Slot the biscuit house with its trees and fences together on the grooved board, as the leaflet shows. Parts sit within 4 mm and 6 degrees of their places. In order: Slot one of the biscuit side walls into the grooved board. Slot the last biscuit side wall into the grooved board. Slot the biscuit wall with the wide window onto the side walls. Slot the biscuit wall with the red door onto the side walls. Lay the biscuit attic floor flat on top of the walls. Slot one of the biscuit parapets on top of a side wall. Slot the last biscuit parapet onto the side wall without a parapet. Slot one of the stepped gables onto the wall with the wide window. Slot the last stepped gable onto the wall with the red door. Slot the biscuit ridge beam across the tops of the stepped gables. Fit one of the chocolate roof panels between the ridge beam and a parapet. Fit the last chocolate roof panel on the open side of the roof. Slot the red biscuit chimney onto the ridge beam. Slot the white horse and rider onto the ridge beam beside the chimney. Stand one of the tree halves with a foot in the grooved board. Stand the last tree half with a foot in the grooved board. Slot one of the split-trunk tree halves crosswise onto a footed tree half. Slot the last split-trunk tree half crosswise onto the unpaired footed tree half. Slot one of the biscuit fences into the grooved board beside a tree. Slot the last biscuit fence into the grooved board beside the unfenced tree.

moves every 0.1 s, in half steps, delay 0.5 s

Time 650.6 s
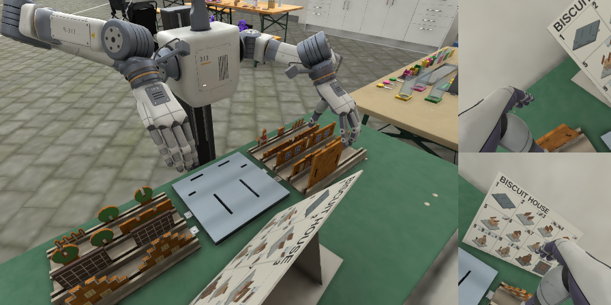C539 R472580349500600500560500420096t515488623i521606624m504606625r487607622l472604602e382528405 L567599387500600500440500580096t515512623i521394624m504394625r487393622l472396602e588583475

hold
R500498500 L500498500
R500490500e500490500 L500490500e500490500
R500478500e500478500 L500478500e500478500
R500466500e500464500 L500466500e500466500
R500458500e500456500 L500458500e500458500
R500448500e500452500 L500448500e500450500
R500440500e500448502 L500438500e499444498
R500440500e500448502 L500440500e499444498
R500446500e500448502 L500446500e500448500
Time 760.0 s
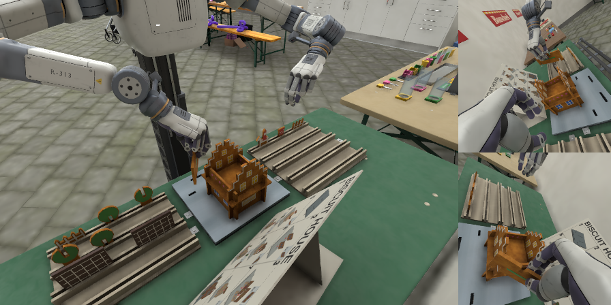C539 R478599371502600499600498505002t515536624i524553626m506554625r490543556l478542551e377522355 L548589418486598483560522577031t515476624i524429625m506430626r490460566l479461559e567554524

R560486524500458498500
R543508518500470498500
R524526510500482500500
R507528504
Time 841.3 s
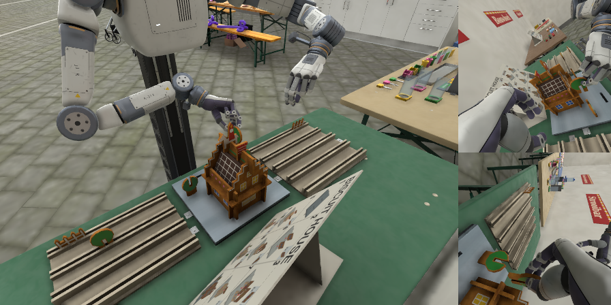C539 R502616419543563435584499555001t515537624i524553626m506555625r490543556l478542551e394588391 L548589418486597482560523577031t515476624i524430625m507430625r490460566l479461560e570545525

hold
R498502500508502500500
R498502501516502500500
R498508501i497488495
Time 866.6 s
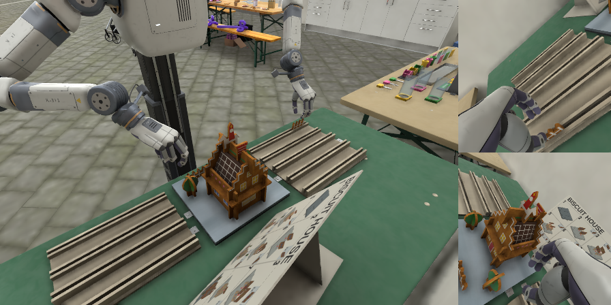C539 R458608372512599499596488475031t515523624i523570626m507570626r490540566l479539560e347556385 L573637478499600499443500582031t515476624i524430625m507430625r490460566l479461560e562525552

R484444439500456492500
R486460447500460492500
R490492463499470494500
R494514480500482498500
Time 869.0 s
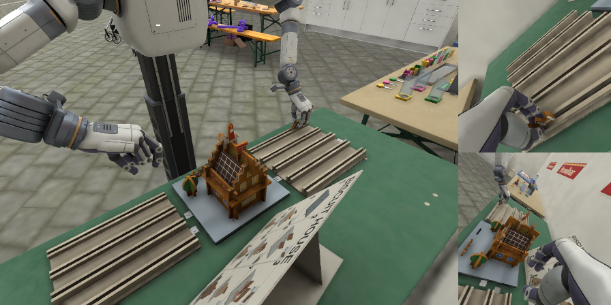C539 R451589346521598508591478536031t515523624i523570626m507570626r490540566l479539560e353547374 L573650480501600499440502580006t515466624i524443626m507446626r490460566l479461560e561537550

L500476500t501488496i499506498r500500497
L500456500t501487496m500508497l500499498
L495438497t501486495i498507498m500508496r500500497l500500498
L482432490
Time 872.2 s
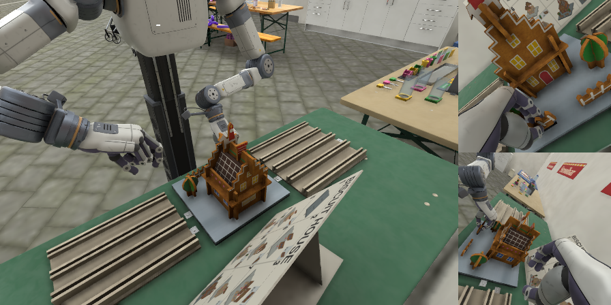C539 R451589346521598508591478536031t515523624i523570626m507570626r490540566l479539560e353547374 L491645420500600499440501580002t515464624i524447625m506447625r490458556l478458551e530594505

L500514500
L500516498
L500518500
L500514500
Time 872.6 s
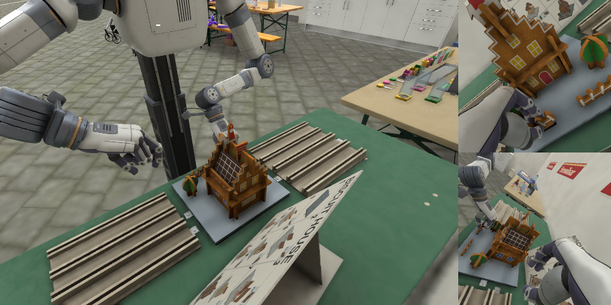C539 R451589346521598508591478536031t515523624i523570626m507570626r490540566l479539560e353547374 L491646419500600498440501580002t515464624i524447625m506447625r490458556l478458551e530594505

hold
hold
L500500500t502488496i498506497m499506497
Lt500496499i499502499m500502499
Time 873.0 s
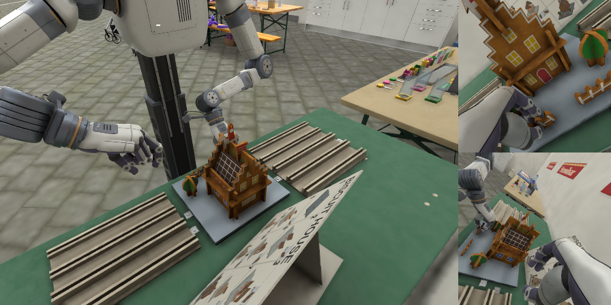C539 R451589346521598508591478536031t515523624i523570626m507570626r490540566l479539560e353547374 L491649419500600496440503580002t515464624i524447625m506447625r490458556l478458551e529594506

Lt500501500i500499500m500499500
Lt500503500i500497500m500497500
L500500500t500505500i500495500m500495500
L500496500t500514500i501484500m500484500r500500503l500502504
L500478500t500510500i500486500m500486500r500501504l500501503
L500456500t500505500i500491500m500491500r500500505l501502506
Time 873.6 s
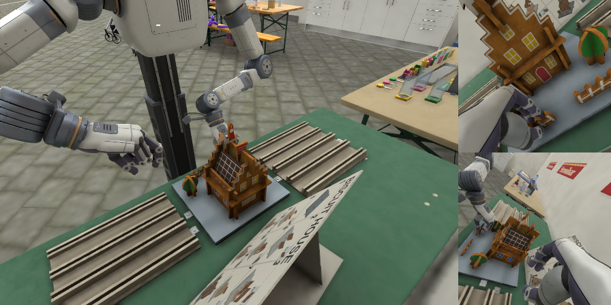C539 R451589346521598508591478536031t515523624i523570626m507570626r490540566l479539560e353547374 L491650419500600496440503580003t515465624i524446625m506446625r490458556l478458551e528594506

L502434499500502500500r500501505l501501504e516492493
L509422498498506500500r500500503l500500503e526486494
L529418499496518499500r500500502l500500502e551472502
L547424501496530499500r500500502e574454516
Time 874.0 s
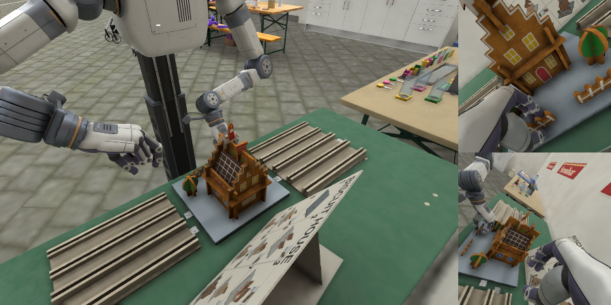C539 R451589346521598508591478536031t515523624i523570626m507570626r490540566l479539560e353547374 L491650419500600496440503580024t515474624i524435625m506435625r490458558l478460553e528594506

L562430500494538499500e591438524
L566438501494540501500l501500501
L566442501494542501500r500501501
L566442499494542501500
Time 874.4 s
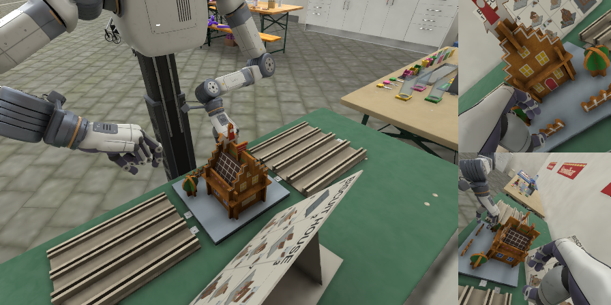C539 R451589346521598508591478536031t515523624i523570626m507570626r490540566l479539560e353547374 L491637419500600495442504581031t515476624i524430625m506430625r490459563l478460558e531593505

L566442499494544499500
L566444499494544499500
L566444499494542501500
L566444501494542501500
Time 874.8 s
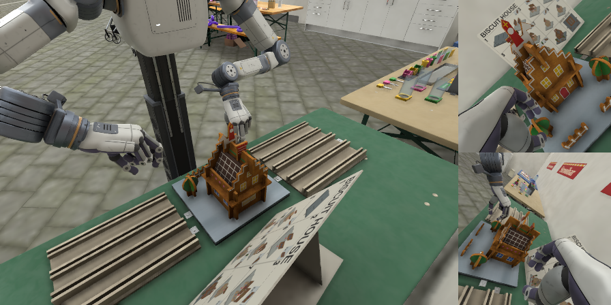C539 R451589346521598508591478536031t515523624i523570626m507570626r490540566l479539560e353547374 L501626419500600492460507591031t515476624i524430625m506430625r490459565l478461559e546583509

L567442502494542501500
L566442501494542501500
L564444499494542501500
L564446499494542501500
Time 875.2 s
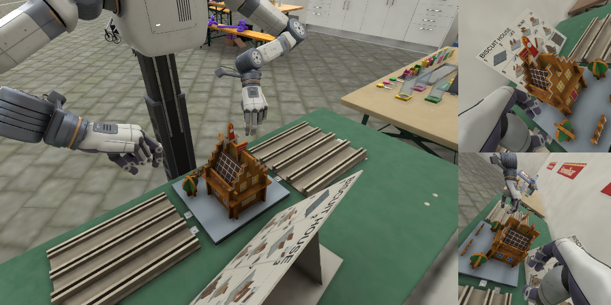C539 R451589346521597508591478536031t515523624i523570626m507570626r490540566l479539560e353547374 L515614419497599488491511599031t515476624i524430625m506430625r490460566l479461559e561566516

L564446499494540501500
L564446501494540501500
L562446500494540501500
L562448500494542501500
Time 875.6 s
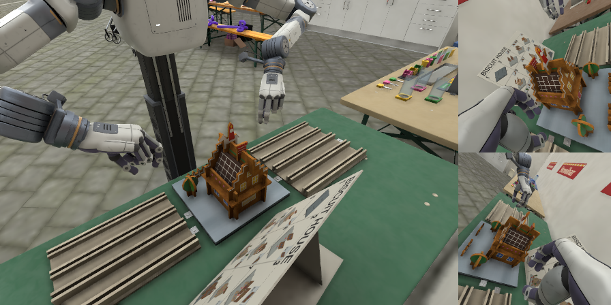C539 R451589346521598508591478536031t515523624i523570626m507570626r490540566l479539560e353547374 L527603419494599486518515597031t515476624i524430625m506430625r490460566l479461559e570547522

L550470497494536501500
L533500500496526501500
L515516499498514501500
hold
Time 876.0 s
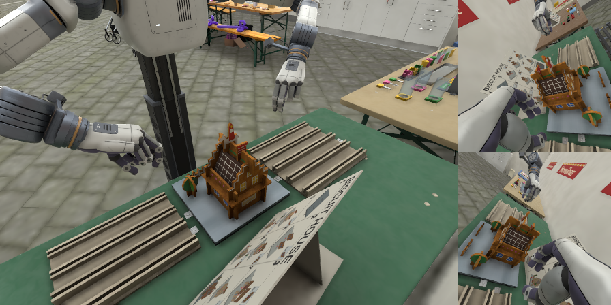C539 R451589346521598508591478536031t515523624i523570626m507570626r490540566l479539560e353547374 L540593419490598484542519589031t515476624i524430625m506430625r490460566l479461559e573534525

L500502500
hold
hold
hold
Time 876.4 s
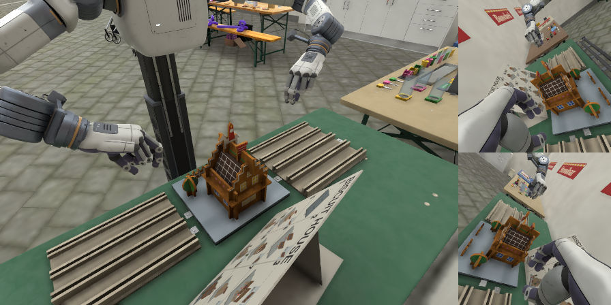C539 R451589346521598508591478536031t515523624i523570626m507570626r490540566l479539560e353547374 L548588418486598482559522577031t515476624i524430625m506430625r490460566l479461559e573533524

hold
hold
hold
hold
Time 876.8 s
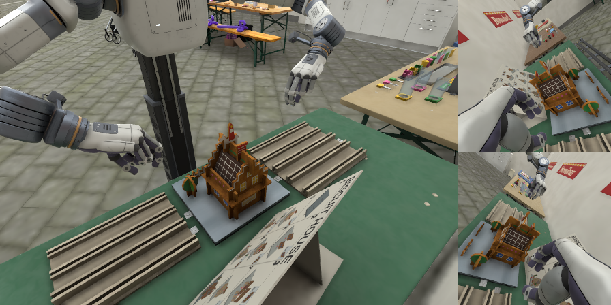C539 R451589346521598508591478536031t515523624i523570626m507570626r490540566l479539560e353547374 L548589418486597482560523576031t515476624i524430625m506430625r490460566l479461559e573534524

hold
hold
hold
hold
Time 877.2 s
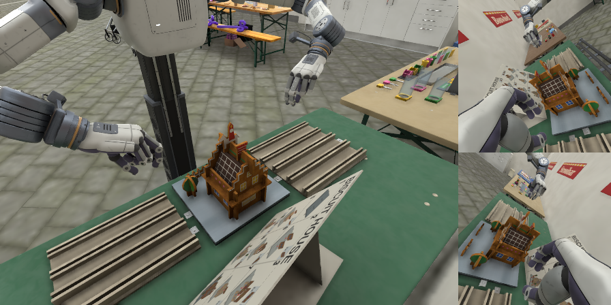C539 R451589346521598508591478536031t515523624i523570626m507570626r490540566l479539560e353547374 L548589418486597482560523577031t515476624i524430625m506430625r490460566l479461559e573534524

hold
hold
hold
hold
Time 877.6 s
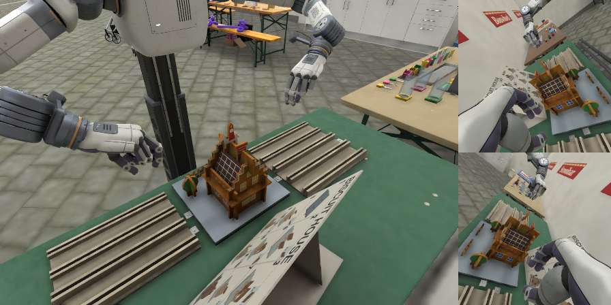C539 R451589346521598508591478536031t515523624i523570626m507570626r490540566l479539560e353547374 L548589418486597482560523577031t515476624i524430625m506430625r490460566l479461559e573534524

done
